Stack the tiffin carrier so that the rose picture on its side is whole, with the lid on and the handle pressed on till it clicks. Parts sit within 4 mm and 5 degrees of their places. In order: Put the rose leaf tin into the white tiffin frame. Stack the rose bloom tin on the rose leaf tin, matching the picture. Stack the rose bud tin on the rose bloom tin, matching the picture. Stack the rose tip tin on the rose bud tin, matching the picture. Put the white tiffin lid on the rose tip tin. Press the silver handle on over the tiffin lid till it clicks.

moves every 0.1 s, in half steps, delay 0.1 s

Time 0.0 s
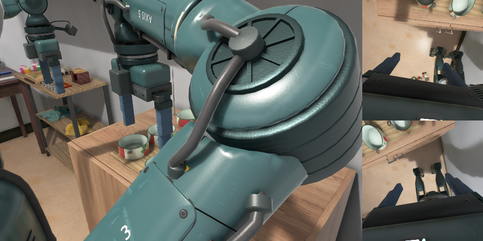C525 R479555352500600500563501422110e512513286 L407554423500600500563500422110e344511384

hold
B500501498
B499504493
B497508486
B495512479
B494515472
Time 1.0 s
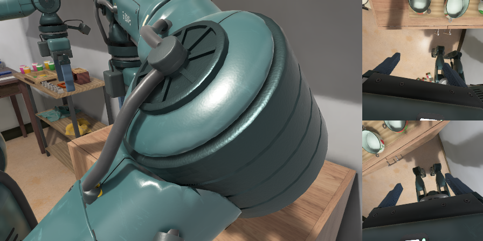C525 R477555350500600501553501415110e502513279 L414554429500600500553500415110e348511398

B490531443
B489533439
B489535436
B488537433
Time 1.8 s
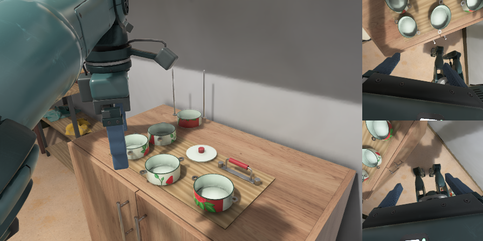C525 R470555343500600501518501402110e467513268 L440554440500600500518500402110e367511435

B488539430
B488539430
B488537433
B489536435
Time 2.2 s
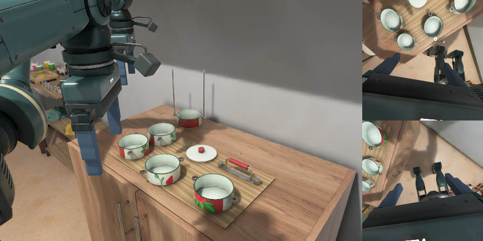C525 R464555340500600501497501400110e445513268 L457554441500600500496500400110e384511453

B489534439
B490532442
B490529446
B491526452
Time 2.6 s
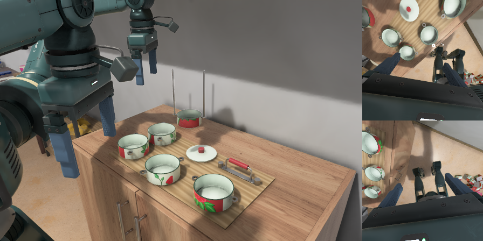C525 R459555339500600501478501402110e427513272 L471554440500600500478500403110e402511465

B492523458
B493519464
B494516470
B496513477
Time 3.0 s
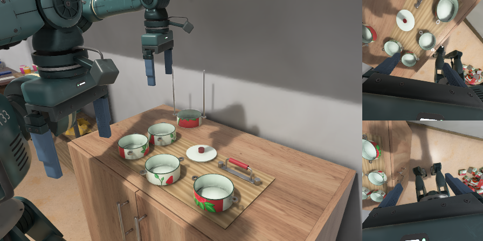C525 R456555339500600501465501406110e415513276 L480555437500600500465500406110e415511471

B497509484
B498505491
hold
hold
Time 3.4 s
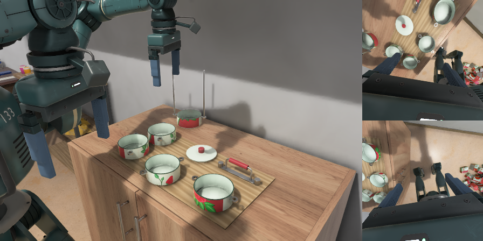C525 R455555339500600501460501408110e410513279 L484555436500600500460500408110e421511473

hold
hold
hold
R500496500 L500496500
R500486500e500486500 L500486500e500486500
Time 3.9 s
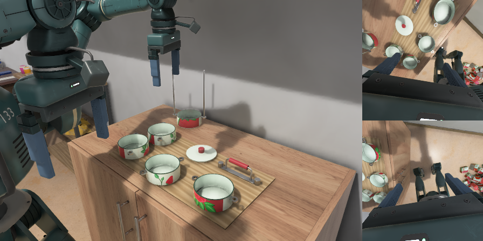C525 R455555339500600501460501408110e410513279 L484554435500600500460500408110e421511473

R500470500e500468500 L500470500e500468500
R500458500e500458500 L500458500e500458500
R500458500e500458500 L500458500e500458500
R500464500e501462498 L500464500e500462500
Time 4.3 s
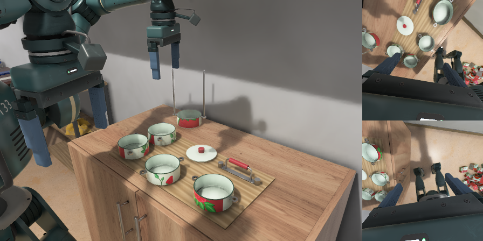C525 R455549339500600501460501408110e410508279 L484548435500600500460500408110e421506473

R500480500e501476498 L500480500e500476503
hold
hold
hold
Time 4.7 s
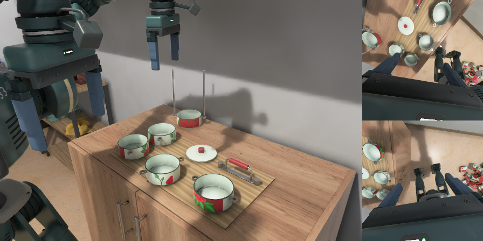C525 R455544339500600500460501408110e411502279 L484543435500600500460500408110e421500473

hold
L500500500500500500460
L501504498500506500460
L502510494500510500460
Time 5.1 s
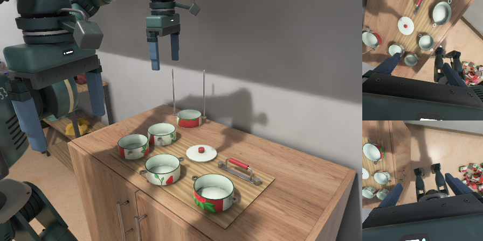C525 R455544339500600501460501408110e411502279 L484543435500600500460500408105e421500473

L509530482500514500460
L514552468500518500460
L520572455500518500460
L524582448500514500460
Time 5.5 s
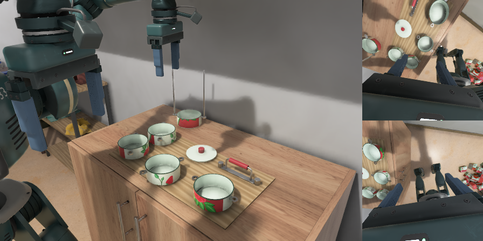C525 R454544339500600501460501408110e410502279 L485548433500600500452500412073e425502473

L523588445500512500460
L524590443500510500462e556500472
L526588445498508499500e557498463
L524588443498508499500
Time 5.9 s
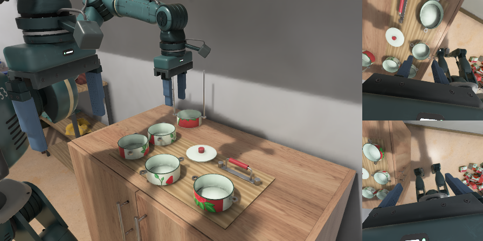C525 R455544339500600500460501408110e411502279 L491568420500600500443500418044e437503469

L523588445498508499500
L524590443500508500500
L524590443500508500500e575528456
L524588443498508499500e574538457
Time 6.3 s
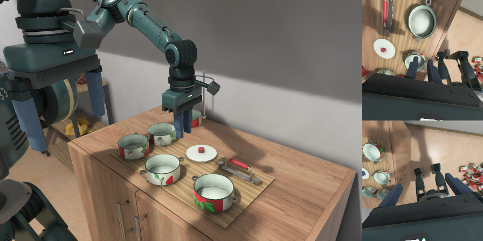C525 R455544339500600500460501408110e410503279 L496588408499600501438500422024e451504459

L526588445498506499500e571548458
L525586446498506499500e564548453
L521578451498506499500e555550459
L517562460498506499500e541542465
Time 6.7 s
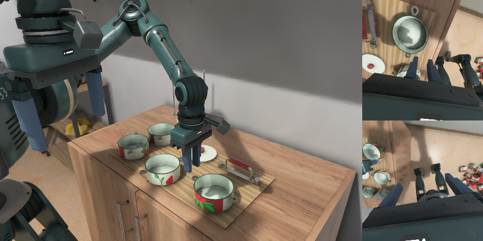C525 R455544339500600500460501408110e410502279 L501607396499600501433500425024e467513449

L513542472498504499500e527530473
L507524483498502499500e515516483
L503512492e507506490
hold
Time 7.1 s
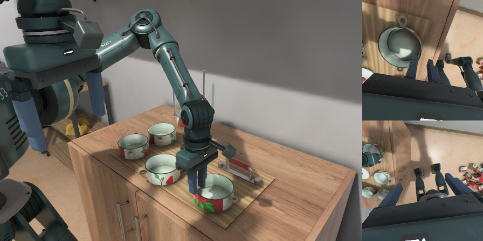C525 R455544339500600501460501408110e410502279 L504617390500600500431500428024e473520442

hold
hold
L503504502
L505512504
L505524506500498500500
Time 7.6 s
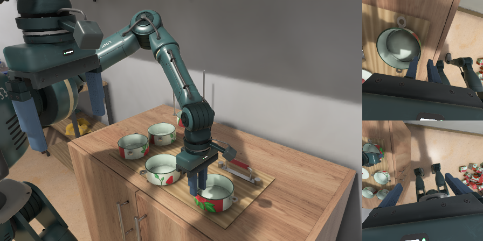C525 R455544339500600501460501408110e410502279 L505618389500600500431500428024e474520442

L505534506
L503538502500498500500
L500538500
L500528500
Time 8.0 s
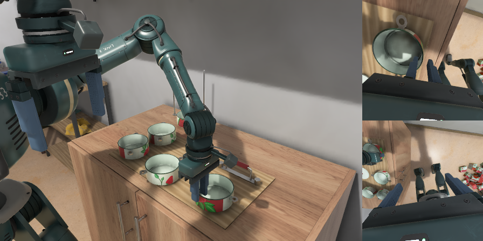C525 R455544339500600501460501408110e410502279 L506624390500600500432500427024e475524441

L500518500
hold
L500502500
hold
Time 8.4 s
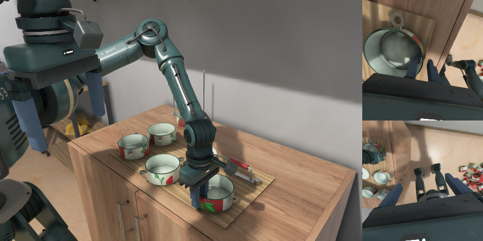C525 R455544339500600501460501408110e410502279 L506629390500600500432500427024e477526439

hold
L500500500500500500476
hold
hold
hold
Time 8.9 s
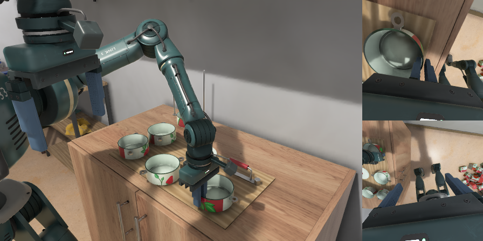C525 R455544339500600501460501408110e410502279 L506629390500600500432500427007e477526439

hold
hold
L500494500
L499484502
L500466507
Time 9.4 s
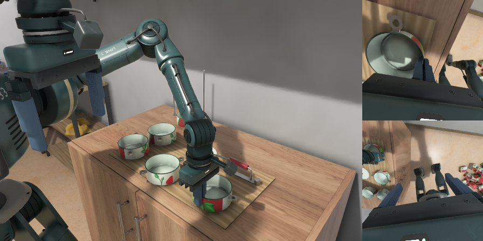C525 R455544339500600501460501408110e410502279 L506628390500600500432500427004e477526439

L500448517500498500500
L499436539500496500500
L497434565501494498500
L495438584503490500500
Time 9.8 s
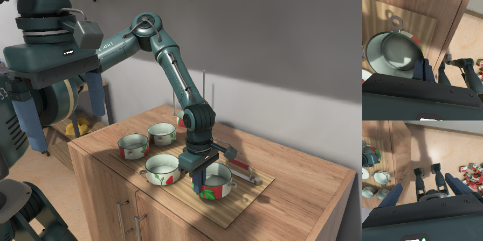C525 R455544339500600501460501408110e410502279 L505618395500600499433500426004e472521447

L494444592502490501500
L493446597502490501500
L495448598503488500500
L493448597503488500500
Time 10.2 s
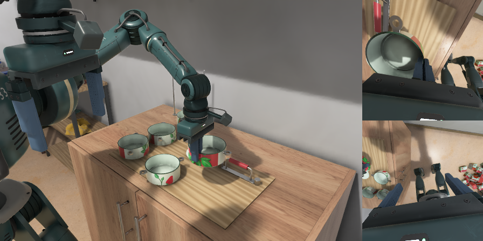C525 R455544339500600501460501408110e410502279 L504606414500600499439499421004e459521465

L494448600503490500500e433534567
L493448597502490501500e437532555
L493448594502490501500e443518540
L493448594503488500500e441496529
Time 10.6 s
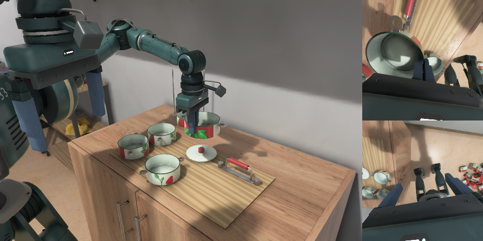C525 R455544339500600501460501408110e410503279 L503595434500600499445499417004e445528480

L492448598503488500500e445478517
L492446601503488500500e447466508
L494446600503490500500e453466503
L492446598503490500500e459472502
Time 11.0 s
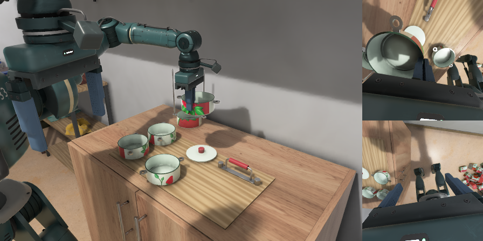C525 R455544339500600501460501408110e410503279 L501584454500600499452499412004e433525485

L492444598503488500500e467476501
L492446596502488501500e475478497
L492448596502490501500e483476493
L493450597503490500500e490480493
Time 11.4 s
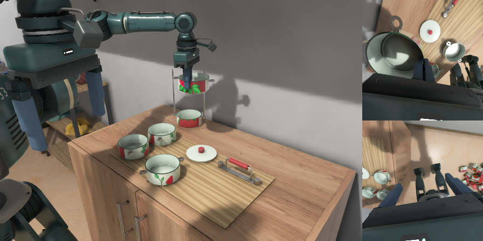C525 R455544339500600501460501408110e410502279 L500573475500600499459499409004e425520485

L493456597501490498500e498490496
L492462601501488498500
L491470603503488500500
L493478594503490500500
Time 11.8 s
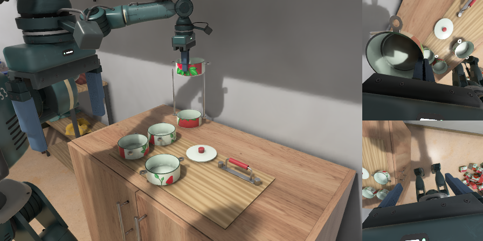C525 R455544339500600501460501408110e410502279 L498563497500600499466499406004e425518484

L494486582503492500500
L496492566502494501500
L498496543502496501500
L498498523
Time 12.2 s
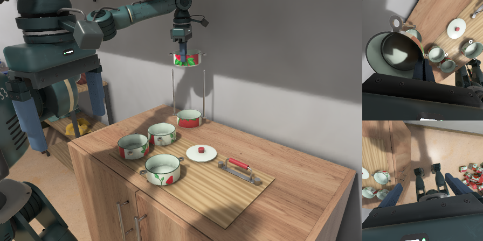C525 R455544339500600501460501408110e410502279 L497560515500600499472499404004e430520484

L498500509
hold
hold
hold
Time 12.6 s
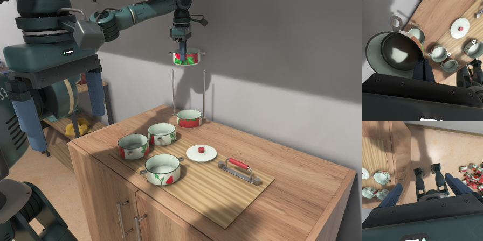C525 R455544339500600501460501408110e410502279 L496560518500600500473500404004e432521483

L501506496501502498500
L502516491501506498500
L500534490500508500500
L497548490499510502500e484512511
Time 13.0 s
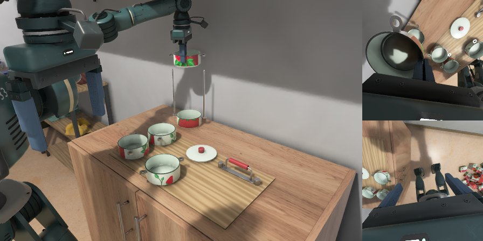C525 R455544339500600501460501408110e410502279 L497563517500600500470500404004e430521484

L498552493e486510509
L498546499
L500538500
L499532502
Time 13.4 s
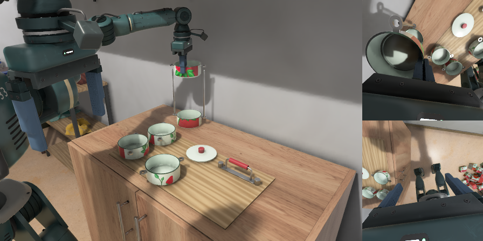C525 R455544339500600501460501408110e411502279 L496574515500600500467499406004e427524487

L499538502
L500546500
L500560500
L499570502
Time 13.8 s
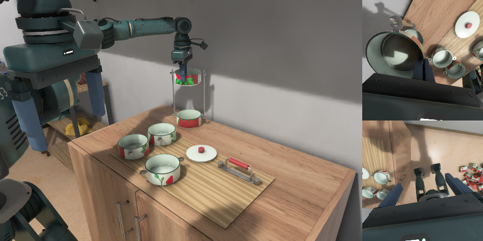C525 R455544339500600501460501408110e410502279 L496581515500600500467499406004e427527488

L499576502
L499576502
L499576502
L499574502
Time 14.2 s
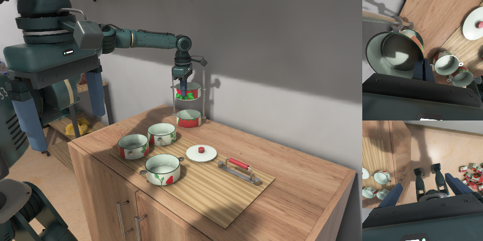C525 R455544339500600501460501408110e410502279 L496600515500600499467499406004e427532489

L499572502
L500564503
L500548500
L500532500503500500500
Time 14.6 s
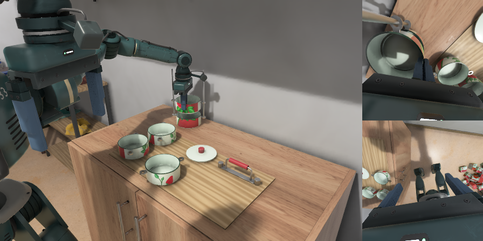C525 R455544339500600501460501408110e410502279 L496615515500600499467499406004e429536490

L500522500
L500516500
L499508502
hold
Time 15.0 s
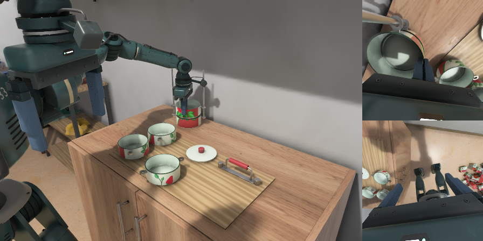C525 R455544339500600501460501408110e410502279 L496620515500600500467500406004e430538490

hold
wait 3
L500502500
L500506500
L500510500
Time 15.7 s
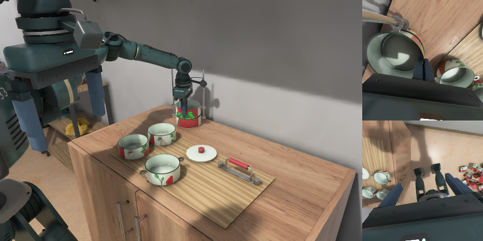C525 R455544339500600501460501408110e411502279 L496620515500600500467500406004e430538490

L500508500
L500504500
L500500500
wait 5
L500500500500500500520
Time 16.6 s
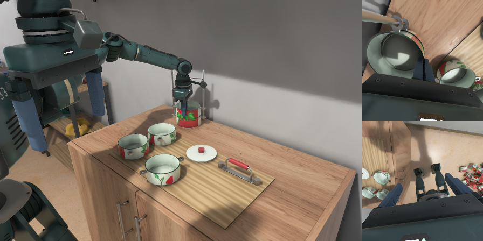C525 R455544339500600501460501408110e411502279 L496621515500600500467500406004e431539490

hold
hold
hold
hold
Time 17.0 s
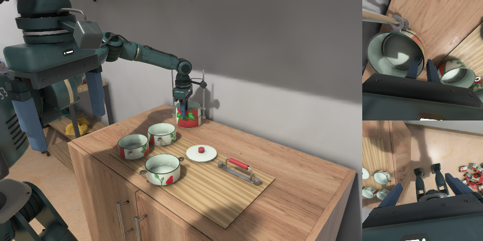C525 R455544339500600501460501408110e411502279 L496621515500600500467500406024e431539490

hold
L500494500
L500484500
L498466499500498500500
L496446495500496500500
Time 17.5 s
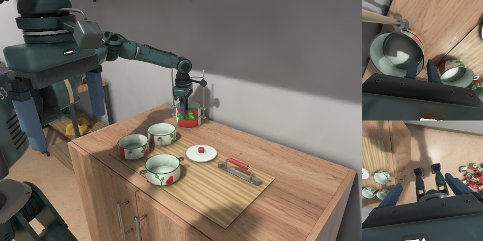C525 R455544339500600501460501408110e411502279 L496619515500600500467500406024e430538490

L485440479500484500500
L467446451498462499500
L453466433498444499500
L446492425500432500500
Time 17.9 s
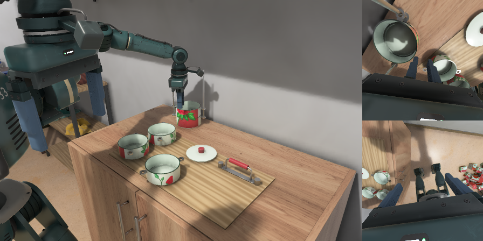C525 R455544339500600500460501408110e411502279 L491607508500600500486500401024e424530489

L447512426498426499500
L449520430498422499500
L451520434498422499500
L455520437498424499500
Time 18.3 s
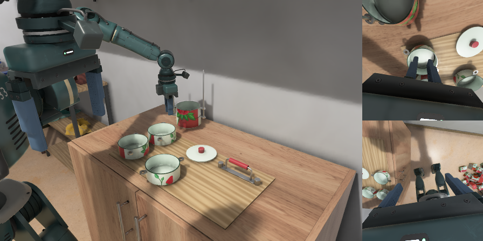C525 R455544339500600500460501408110e411502279 L480609493500600500541500409024e415518486

L456522438498424499500
L455524440498422499500e505458474
L455522440498422499500
L457522441498424499500
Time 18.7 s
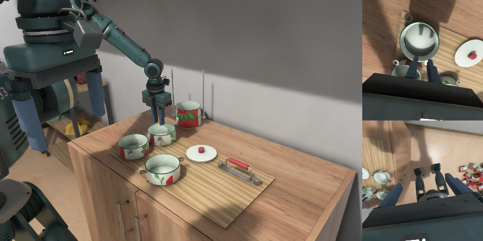C525 R455544339500600500460501408110e411502279 L469614480500600500584500445024e413509481

L460520446498430499500
L466518452500438500500
L475514464500452500500
L483510475498470499500
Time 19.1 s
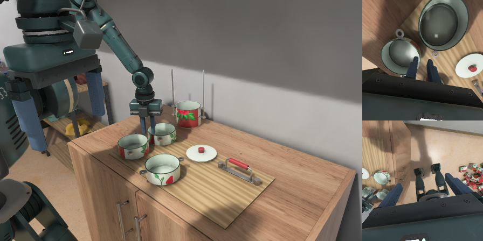C525 R455544339500600500460501408110e411502279 L461618468500600501600500492024e418501475

L492504487498484499500
hold
hold
L500500500
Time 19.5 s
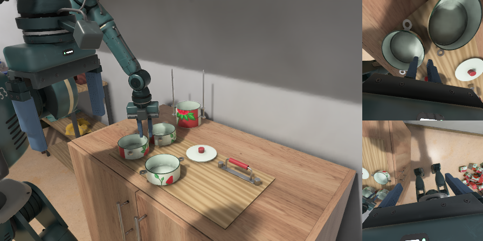C525 R455544339500600501460501408110e411502279 L459618466501600500600499502024e420500473

hold
L501506498
L508514496
L508526496
L504538498
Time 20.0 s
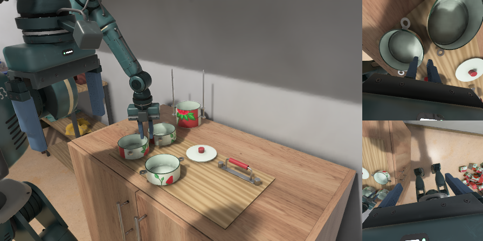C525 R455544339500600501460501408110e411502279 L460621466501600500600499502024e422500473

L503542500
L503534500
L500520500
L498508499
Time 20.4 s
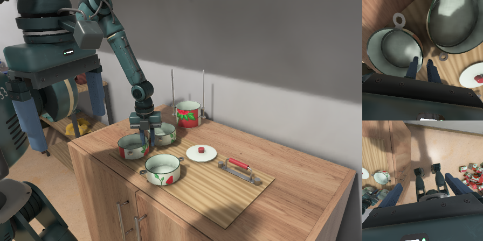C525 R455544339500600501460501408110e411502279 L461628465500600500600500502024e429505475

hold
hold
hold
L500498500500502500476
hold
